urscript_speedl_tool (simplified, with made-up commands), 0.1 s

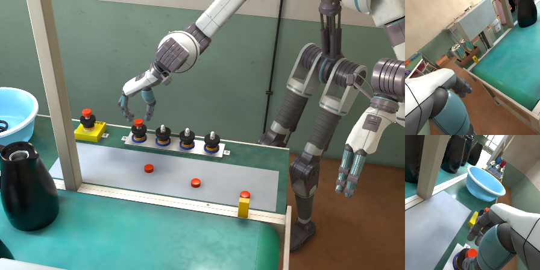R -192 869 1280, 1 100 -1, -99 1 10, 36, tips 21 30 154, 33 86 155, 9 86 154. L 394 740 861, 0 100 0, 51 0 86, 119, tips 21 14 152, 30 -130 154, 6 -130 154. Base. Camera 992, 2 59 80, 100 -3 0

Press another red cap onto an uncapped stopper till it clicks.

right: speedl(in_tool([0.191, -0.079, 0.029, -0.01, 0.01, -0.13]), a=5)
right: rq_move(179)
right: set_thumb([0.000, 0.000, 0.000])
right: set_index([0.000, 0.000, 0.000])
right: set_middle([0.000, 0.000, 0.000])
left: speedl(in_tool([0.000, 0.000, 0.000, 0.00, 0.00, 0.00]), a=5)
left: rq_move(0)
left: set_thumb([0.000, 0.000, 0.000])
left: set_index([0.000, 0.000, 0.000])
left: set_middle([0.000, 0.000, 0.000])
set_base([0.000, 0.000, 0.00])
